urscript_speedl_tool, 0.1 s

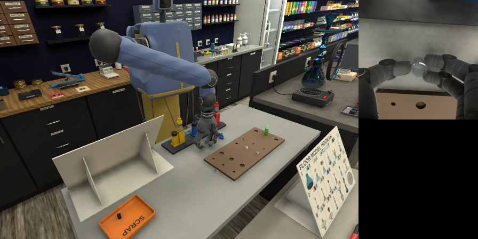R 108 627 849, -1 100 1, 78 1 63, 18, tips 0 -22 158, 15 18 160, -15 18 160. Base. Camera 640, -3 48 88, 100 5 0

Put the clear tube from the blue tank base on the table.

speedl(in_tool([-0.004, -0.006, 0.009, 0.00, 0.00, 0.00]), a=5)
rq_move(229)
set_thumb([0.000, 0.000, 0.000])
set_index([0.000, 0.000, 0.000])
set_middle([0.000, 0.012, 0.010])
set_base([0.000, 0.000, 0.00])
